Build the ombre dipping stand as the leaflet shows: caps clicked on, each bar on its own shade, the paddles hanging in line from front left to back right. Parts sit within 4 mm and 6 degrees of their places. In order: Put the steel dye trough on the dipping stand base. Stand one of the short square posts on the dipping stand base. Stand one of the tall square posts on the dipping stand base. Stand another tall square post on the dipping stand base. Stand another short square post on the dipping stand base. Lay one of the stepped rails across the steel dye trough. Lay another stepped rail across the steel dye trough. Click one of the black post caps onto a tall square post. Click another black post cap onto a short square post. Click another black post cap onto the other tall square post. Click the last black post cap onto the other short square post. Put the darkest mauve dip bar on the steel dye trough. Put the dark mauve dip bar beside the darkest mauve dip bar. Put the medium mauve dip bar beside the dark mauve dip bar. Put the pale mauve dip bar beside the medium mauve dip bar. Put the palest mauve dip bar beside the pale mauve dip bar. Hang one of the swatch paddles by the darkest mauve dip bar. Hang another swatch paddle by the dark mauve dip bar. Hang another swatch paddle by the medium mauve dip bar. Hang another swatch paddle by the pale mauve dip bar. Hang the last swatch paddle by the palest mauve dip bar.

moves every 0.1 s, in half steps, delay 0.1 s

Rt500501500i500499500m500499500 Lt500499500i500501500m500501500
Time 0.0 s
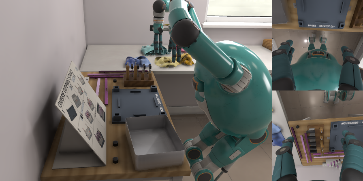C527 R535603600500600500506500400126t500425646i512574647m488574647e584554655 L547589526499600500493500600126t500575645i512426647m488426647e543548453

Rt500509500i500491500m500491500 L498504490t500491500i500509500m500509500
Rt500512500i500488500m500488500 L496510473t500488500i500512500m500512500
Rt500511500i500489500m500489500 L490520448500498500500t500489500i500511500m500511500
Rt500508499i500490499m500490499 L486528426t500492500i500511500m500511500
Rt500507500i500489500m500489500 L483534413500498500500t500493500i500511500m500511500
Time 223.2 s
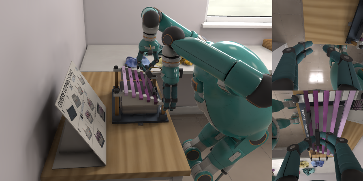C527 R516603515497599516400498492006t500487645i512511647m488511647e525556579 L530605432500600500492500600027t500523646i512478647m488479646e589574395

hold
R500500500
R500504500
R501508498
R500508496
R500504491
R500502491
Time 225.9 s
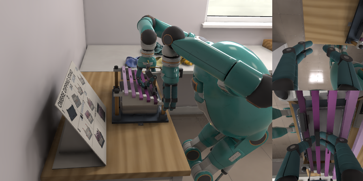C527 R515626519497600497400497492006t500488645i512511647m488511647e519568595 L530605433500600500492500600027t500523646i512478647m488479646e589574395

R500502500
Rt500511496i500490496m500490496
Rt500504498i500497499m500497499
Rt500499500i500501500m500501500
Rt500498500i500502500m500502500
Rt500497500i500503500m500503500
Rt500497500i500504500m500504500
Ri500503500m500503500
Rt500499500
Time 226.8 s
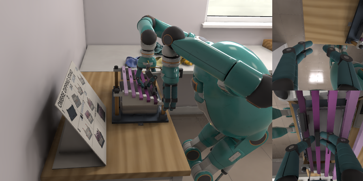C527 R515626519497600497400497492013t500484645i512514647m488514647e519568595 L530605432500600500492500600027t500523646i512478647m488479646e589574395

Ri500502500m500503500
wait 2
R499482502i500502501
R499464506m500502501
R503450526
R507444553e519474550
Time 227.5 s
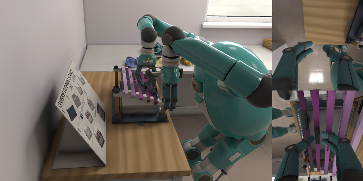C527 R515622520497600497400497492017t500483645i512517647m488517647e520567596 L530605432500600500492500600027t500523646i512478647m488479646e589574395

R510466579i500499500e524482577
R511494598501500498500t500499500m500499500e526500594
R512508605e529514598
R512510605e538514598
R513510603e547514598
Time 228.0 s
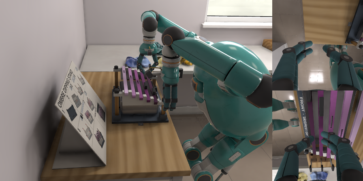C527 R518616542498600497400497492017t500482645i512517647m488517647e527565617 L530605433500600500492500600027t500523646i512478647m488479646e589574395

R515512604501502498500e554516592
R512512605e562518590
R512510605e571518585
R513510603e578520577
R512510605503500499500e583520571
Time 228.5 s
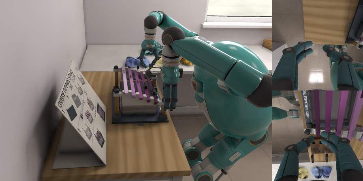C527 R521619570498600497400498493017t500482646i512517647m488517647e543569643 L530605433500600500492500600027t500523646i512478647m488479646e589574395

R512510605
R513510603501500498500
R511512598
R510514588
R509516563503500499500
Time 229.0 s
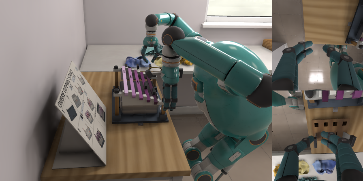C527 R525622599498600497400498493017t500482646i512517647m488517647e568575660 L530605433500600500492500600027t500523646i512478647m488479646e589574395

R505518538
R501512516
hold
hold
R499516497500502500500
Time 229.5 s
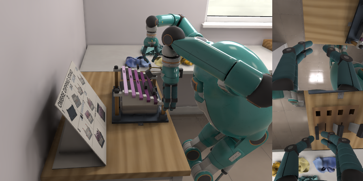C527 R526625609499600498400498493017t500482646i512517647m488517647e577576663 L530605432500600500492500600027t500523646i512478647m488479646e589574395

R500532496
R501536498
R500530500
R500518500
hold
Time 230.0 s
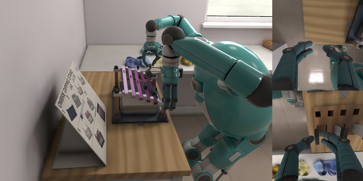C527 R526632608499600498400499494017t500482646i512517647m488517647e577577664 L530605432500600500492500600027t500523646i512478647m488479646e589574395

hold
Rt500504500i500495500m500495500
Rt500505500i500494500m500494500
Rt500505500i500494500m500494500
Rt500505500i500494499m500494499
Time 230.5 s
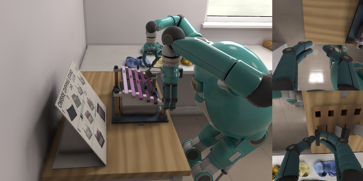C527 R526633608499600499400499494010t500485646i512513647m488513647e577577664 L530605432500600500492500600027t500523646i512478647m488479646e589574395

Rt500503499i500497499m500497499
Rt500509496i500493497m500493497
Rt500515493i500489495m500489495
Rt500516492i500487494m500487494
Rt500517492i500487494m500487494
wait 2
R501482498
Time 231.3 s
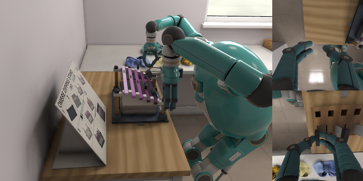C527 R525633608499600499400498494006t500487645i512511647m488511647e577577664 L530605432500600500492500600027t500523646i512478647m488479646e589574395

R501460498
R499434497502500501500
R496414489
R490412466503500499500
R482422442504502500500e422476468
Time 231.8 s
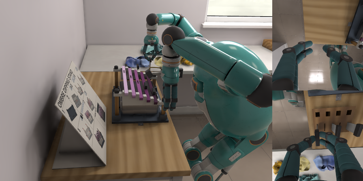C527 R526620607498600499400498494006t500487645i512511647m488511647e575575663 L530605433500600500492500600027t500523646i512478647m488479646e589574395

R475440420506500501500e406468450
R473454408506500501500e400466436
R473464403507500499500e403466426
R474466402507500499500e410464416
R472468401506500501500e421466408
